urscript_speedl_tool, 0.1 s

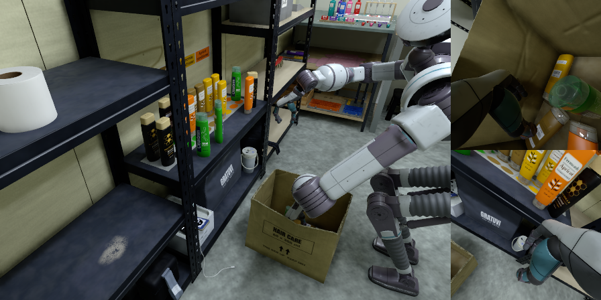R 334 763 1444, 13 99 -7, -87 15 47, 51, tips 21 22 153, 30 94 155, 6 94 154. L 360 1166 1001, 22 92 -31, 83 -1 55, 72, tips 21 -12 153, 30 -104 155, 5 -104 154. Base. Camera 1339, 0 55 83, 100 0 0

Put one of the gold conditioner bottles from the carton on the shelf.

speedl(in_tool([0.000, 0.000, 0.000, 0.00, 0.00, 0.00]), a=5) # right
rq_move(146) # right
set_thumb([0.000, 0.000, 0.000]) # right
set_index([0.000, 0.000, 0.000]) # right
set_middle([0.000, 0.000, 0.000]) # right
speedl(in_tool([-0.070, 0.045, 0.245, -0.08, -0.10, -0.33]), a=5) # left
rq_move(99) # left
set_thumb([0.000, 0.000, 0.000]) # left
set_index([0.000, 0.000, 0.000]) # left
set_middle([0.000, 0.000, 0.000]) # left
set_base([0.000, 0.000, 0.00])
